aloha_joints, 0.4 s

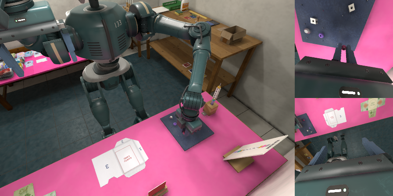R joints 152 34 -122 81 -44 106 -141, 416 -221 487, 0 0 -100, 0 -100 0, 110. L joints 95 25 -118 74 -79 66 -44, 548 161 61, 1 1 -100, 100 1 1, 15. Torso joints 375. Base. Camera 817 -159 702, -61 31 -73, 47 88 -3
[1.654, 0.433, -2.060, 1.291, -1.372, 1.160, -0.760, 0.14, 2.644, 0.597, -2.132, 1.417, -0.765, 1.848, -2.460, 1.00, 0.375, 0.000, 0.000, 0.000]

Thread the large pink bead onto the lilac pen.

[1.824, 0.650, -2.073, 1.472, -1.335, 1.256, -0.825, 0.10, 2.645, 0.596, -2.132, 1.415, -0.764, 1.849, -2.461, 1.00, 0.375, 0.000, 0.000, 0.000]
